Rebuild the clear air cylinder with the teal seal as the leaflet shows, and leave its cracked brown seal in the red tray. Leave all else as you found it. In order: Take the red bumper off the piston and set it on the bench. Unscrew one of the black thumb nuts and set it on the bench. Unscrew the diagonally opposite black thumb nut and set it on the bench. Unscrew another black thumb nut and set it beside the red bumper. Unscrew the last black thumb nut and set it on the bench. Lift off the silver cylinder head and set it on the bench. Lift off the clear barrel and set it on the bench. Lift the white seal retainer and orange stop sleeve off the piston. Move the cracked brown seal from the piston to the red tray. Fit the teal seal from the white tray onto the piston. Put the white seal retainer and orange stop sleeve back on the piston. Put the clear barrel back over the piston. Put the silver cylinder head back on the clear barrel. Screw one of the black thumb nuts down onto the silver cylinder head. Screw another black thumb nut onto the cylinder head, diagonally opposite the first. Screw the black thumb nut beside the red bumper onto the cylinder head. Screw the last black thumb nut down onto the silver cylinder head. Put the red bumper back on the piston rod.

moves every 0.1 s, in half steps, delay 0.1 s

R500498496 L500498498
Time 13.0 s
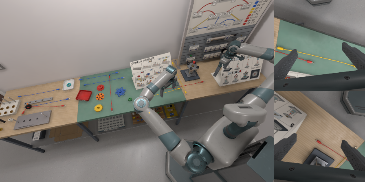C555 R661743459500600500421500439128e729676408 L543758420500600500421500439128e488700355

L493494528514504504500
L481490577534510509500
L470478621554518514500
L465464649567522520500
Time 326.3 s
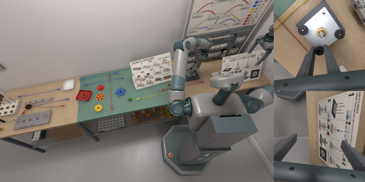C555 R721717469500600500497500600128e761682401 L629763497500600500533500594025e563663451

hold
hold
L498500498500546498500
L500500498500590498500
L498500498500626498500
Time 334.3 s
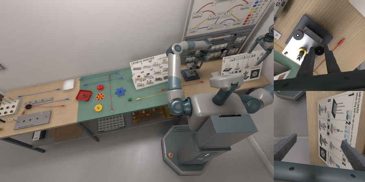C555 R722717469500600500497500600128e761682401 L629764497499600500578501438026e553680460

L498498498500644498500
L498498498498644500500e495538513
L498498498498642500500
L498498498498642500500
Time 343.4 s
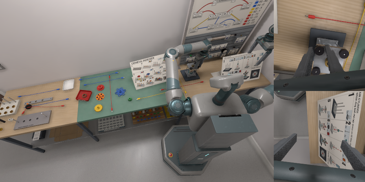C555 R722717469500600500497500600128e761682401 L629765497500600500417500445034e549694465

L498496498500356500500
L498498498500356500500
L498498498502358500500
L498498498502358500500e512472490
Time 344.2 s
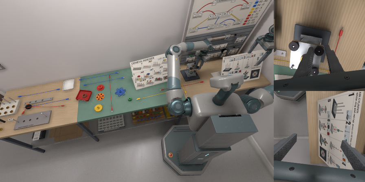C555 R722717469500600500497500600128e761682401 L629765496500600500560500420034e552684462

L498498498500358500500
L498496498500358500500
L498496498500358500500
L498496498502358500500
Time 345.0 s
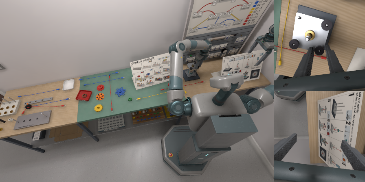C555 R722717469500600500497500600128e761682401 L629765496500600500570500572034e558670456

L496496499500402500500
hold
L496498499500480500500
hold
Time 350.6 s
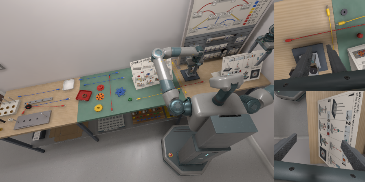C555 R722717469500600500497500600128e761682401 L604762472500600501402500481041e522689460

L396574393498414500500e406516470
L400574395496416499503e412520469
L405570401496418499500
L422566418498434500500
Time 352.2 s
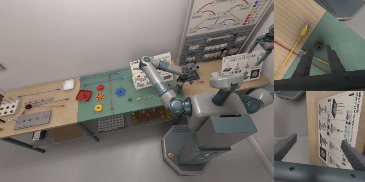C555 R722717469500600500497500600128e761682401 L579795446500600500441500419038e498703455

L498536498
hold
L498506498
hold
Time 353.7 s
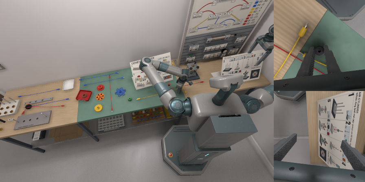C555 R722717469500600500497500600128e761682401 L579795446500600500441500419026e498705455

L531396571500452500500e523428494
L547410605500432500500e542440506
L557424627500418500500e558456515
L562430636500412500500e570460519
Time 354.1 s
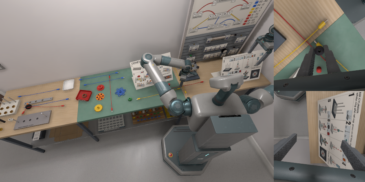C555 R722717469500600500497500600128e761682401 L585779459500600500466500406026e501694454

L561432638502410500500
L560432636502408498500
L562434636504408499500
L562434636504408499500
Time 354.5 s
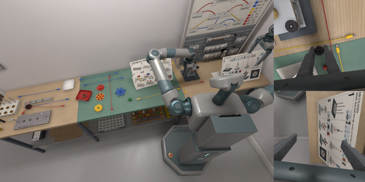C555 R722717469500600500497500600128e761682401 L595768481500600499517499401026e513687457

L560436636504410501500
L557442629504416501500
L544464602502432500500
L529490571504452501500
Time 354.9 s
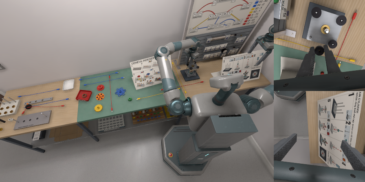C555 R722717469500600500497500600128e761682401 L605758503500600499562499422026e530684460

L513504537504474501500
L503506517
L499502504
hold
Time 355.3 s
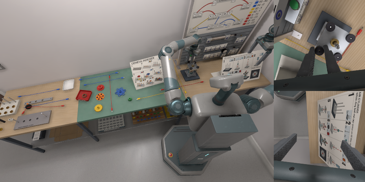C555 R721717469500600500497500600128e761682401 L608758510500600500574500433026e538685462

hold
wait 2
L498508498
L498520500
L498530500
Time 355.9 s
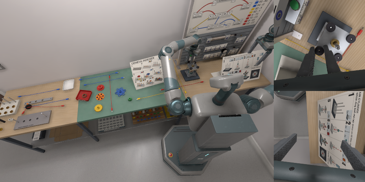C555 R722717469500600500497500600128e761682401 L608759510500600500574500432026e538685462

L498530498e503514505
L498520498
hold
hold
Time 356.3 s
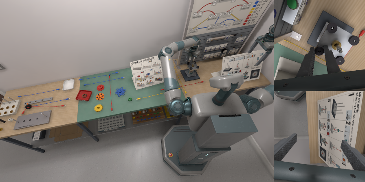C555 R722717469500600500497500600128e761682401 L608764511499600500574501433026e538687463

hold
hold
L498500498500544498500
L498500498500588498500
L498500498498624498500
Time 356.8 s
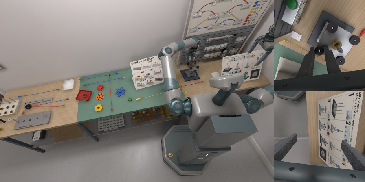C555 R722717469500600500497500600128e761682401 L608764511499600500570501429026e538687463

L498500498498636500500
L498500498498640500500
L498500498500642500500e501522506
L498500498500642500500
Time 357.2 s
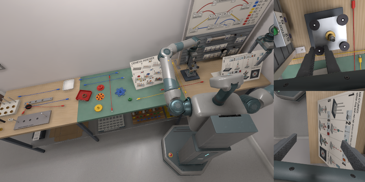C555 R722717469500600500497500600128e761682401 L608764510500600500506500400026e537692464

L498500498498642500500
L498500498498642500500
L498500498500642500500
L498500498500642500500
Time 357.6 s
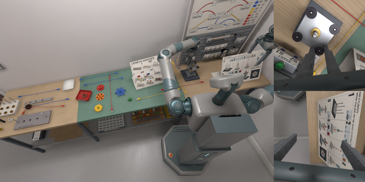C555 R722717469500600500497500600128e761682401 L608764510500600500425500434026e535696465

L498500500500642500500
L498500500500642500500
L498500500500634500500e506512503
L498500500500596500500
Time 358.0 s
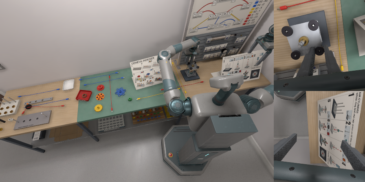C555 R722717469500600500497500600128e761682401 L608764510500600500400500498026e535699465

L500500500500554500510
L500500500500522500508
hold
hold
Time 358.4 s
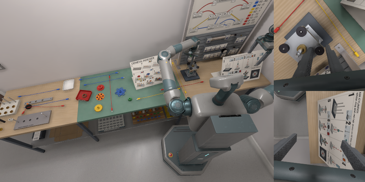C555 R722717469500600500497500600128e761682401 L608764510500600500408500540036e535699466

L496496497500492500500
L496496497500454500500
L496498497500412500500
L498498498502378500500
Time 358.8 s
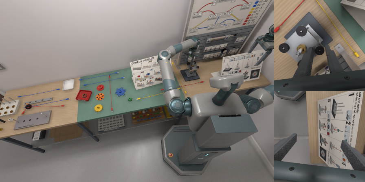C555 R722717469500600500497500600128e761682401 L608764511500600500406500534034e535699466

L498498498500364500500
L499498496500360500500
L499498496500360500500
L498498498500360500500
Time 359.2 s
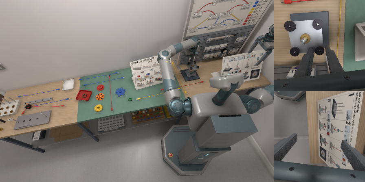C555 R722717469500600500497500600128e761682401 L608764511500600500407500464034e536697465

L498498498500358500500e509480496
L498498498500358500500
L498498498500358500500
L498498498500358500500
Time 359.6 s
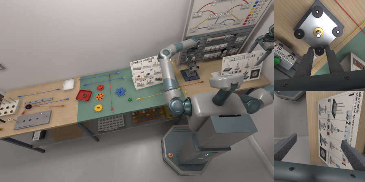C555 R722717469500600500497500600128e761682401 L608764510500600500461500408034e536694464

L496498497502358500500
L498498498502358500500
L498498498502366500500e511476494
L498496498500404500500
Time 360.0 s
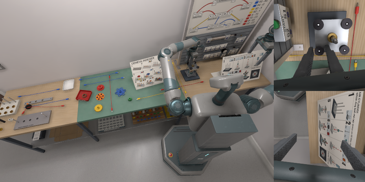C555 R722717469500600500497500600128e761682401 L608764510500600500539500408034e537690464

L498498498500446498500
hold
hold
hold
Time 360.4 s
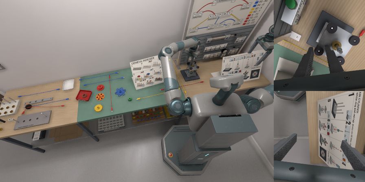C555 R722717469500600500497500600128e761682401 L608764510500600500574500432034e538688463

L498496498500500500466
hold
hold
hold
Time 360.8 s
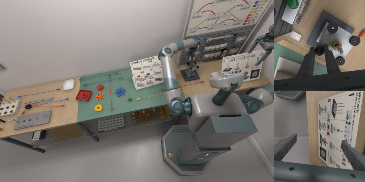C555 R722717469500600500497500600128e761682401 L608764511500600500574500433025e537688463

L498498498500508500500
L498498498500546500500
L498498498500588500500
L498498498500620500500
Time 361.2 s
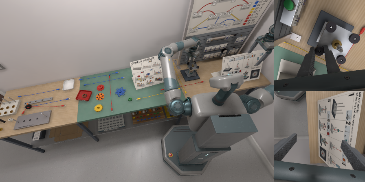C555 R722717469500600500497500600128e761682401 L608764511500600500565500424025e537688463

L498498498500634500500
L498498498500640500500
L498498498500642500500e501522506
L498498498500642500500
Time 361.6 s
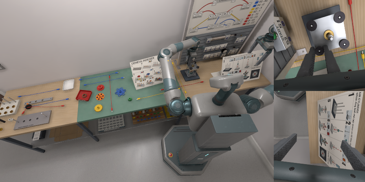C555 R722717469500600500497500600128e761682401 L608764510500600500496500400025e536692464

L498498498500642500500
L498498498500642500500
L498498498500642500500
L498498498500642500500
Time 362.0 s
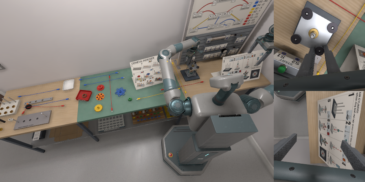C555 R722717469500600500497500600128e761682401 L608764510500600500425500434025e536695465

L498498498500642500500
L498498498500640500500e504514503
L498498498500634500500
L498498498500596500500
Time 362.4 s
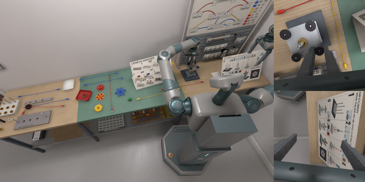C555 R722717469500600500497500600128e761682401 L608764510500600500400500508025e535699466

L500498498500554500510
L500498498500522500509
L498498498500500500500
L496498497500456500500
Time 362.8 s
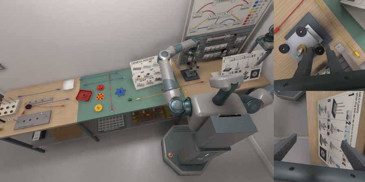C555 R722717469500600500497500600128e761682401 L608764510500600500408500540034e535699466

L496498497500412500500
L498498498500378500500
L498498498500364500500
L498498498500360500500
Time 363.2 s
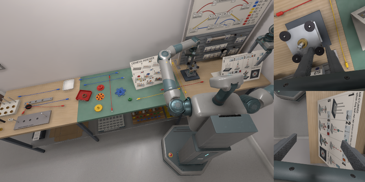C555 R722717469500600500497500600128e761682401 L608764510500600500400500493034e535699466

L498498498500360500500e509484498
L498498498500358500500
L498496500500358500500
L498498498500358498500
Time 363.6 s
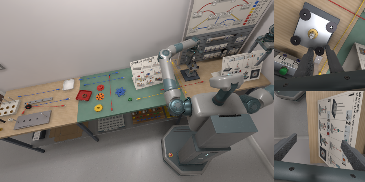C555 R722717469500600500497500600128e761682401 L608764510500600500435500424034e536696465

L498498498502358500500e509480496
L496498497502358500500
L498496498500360500500
L498498498500360500500
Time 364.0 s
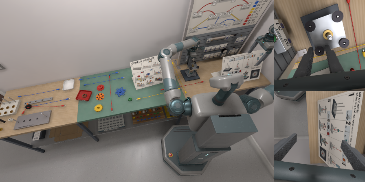C555 R722717469500600500497500600128e761682401 L608764511499600500510500401034e537692464

L498498498500366498500e513478496
L496498497502402500500
hold
L498498498
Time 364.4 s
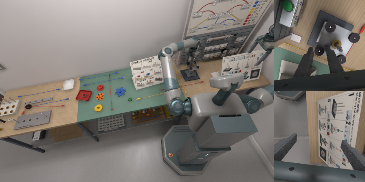C555 R722717469500600500497500600128e761682401 L608764510500600500572500431034e538688463

L498498498500494500500
hold
L498498498500500500466
hold
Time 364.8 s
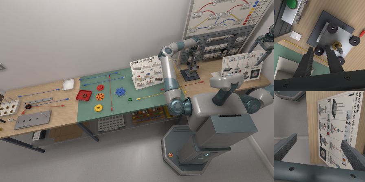C555 R722717469500600500497500600128e761682401 L608764511499600500574500433029e538688463

hold
L498498498
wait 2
L498498498500544498500
L498498498500590498500
L498498498500624500500
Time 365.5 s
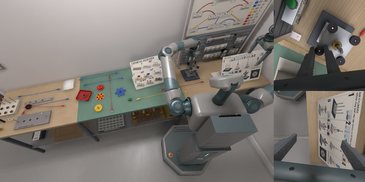C555 R722717469500600500497500600128e761682401 L608764511500600500566500425026e537689463

L498498498500636500500
L498498498500640500500
L498498498500642500500
L498498498498642500500e501520504
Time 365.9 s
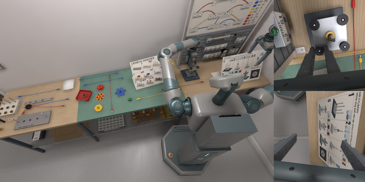C555 R722717469500600500497500600128e761682401 L608764510500600500506500400026e536692464

L498498498498642500500
L498498498498640500500
L498498498500640500500
L498498498500642500500
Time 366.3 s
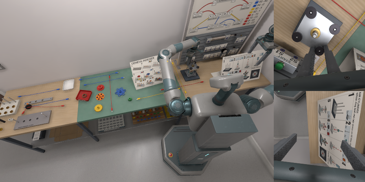C555 R722717469500600500497500600128e761682401 L608764510500600500432500427026e536695465

L498498498500642500500
L498498500500642500500
L498498500500634500500
L498498500500598500500
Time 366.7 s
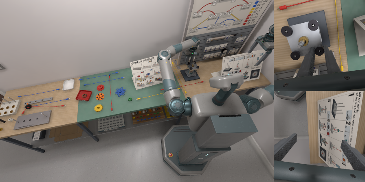C555 R722717469500600500497500600128e761682401 L608764510500600500400500498026e535699466

L500498500500554500510
L500498500500520500509
hold
hold
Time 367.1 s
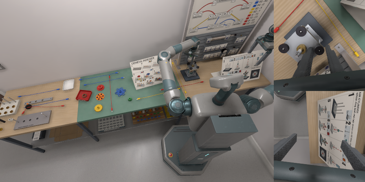C555 R722717469500600500497500600128e761682401 L608764511500600500408500540035e535701466

L497498495500492500500
L497498495500456500500e504490499
L496498497500412500500
L498498498500380500500
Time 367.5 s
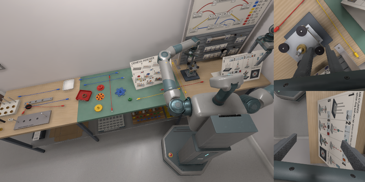C555 R722717469500600500497500600128e761682401 L608764510500600500406500534035e535700466

L498498498500366500500
L498498498500360500500
L498498498500358500500
L498498498500358500500e507482495
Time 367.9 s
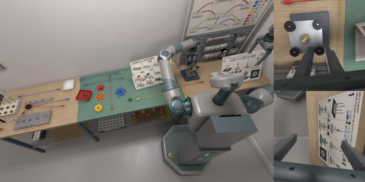C555 R722717469500600500497500600128e761682401 L608764510500600500407500464035e536697465

L498498498502358500500
L498496498502358500500
L498496498502360500500
L498498498500360498500
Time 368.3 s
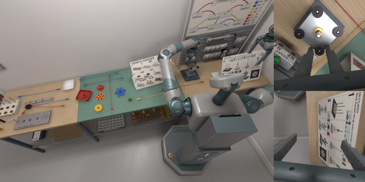C555 R722717469500600500497500600128e761682401 L608764510500600500461500408035e536694465

L498498498500358498500
L496498497500358500500e509480496
L498498498500366500500
L498498498500404500500
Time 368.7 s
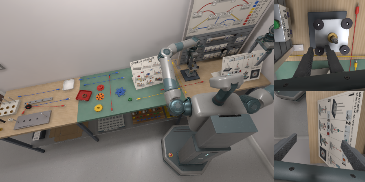C555 R722717469500600500497500600128e761682401 L608764510500600500539500408035e537691464

L498498498500446500500
hold
hold
hold
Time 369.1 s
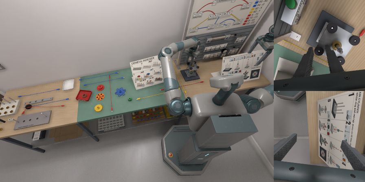C555 R722717469500600500497500600128e761682401 L608764510500600500574500433035e537689463

L498498498502500500466
hold
hold
hold
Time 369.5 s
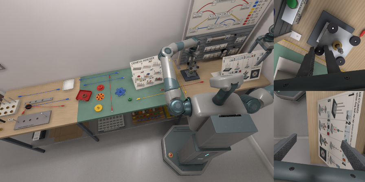C555 R722717469500600500497500600128e761682401 L608764511500600500574500433026e537689463

L498498498500508500500
L498498498500544500500
L498498498500588500500
L498498498500620500500e501522506
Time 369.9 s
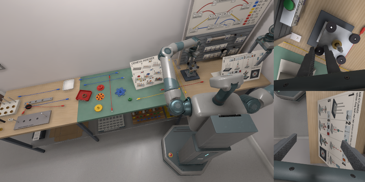C555 R722717469500600500497500600128e761682401 L608764511500600500559500419026e537690464

L498498498500636500500
L498498498500640500500
L498498498500642500500
L498498498500642500500
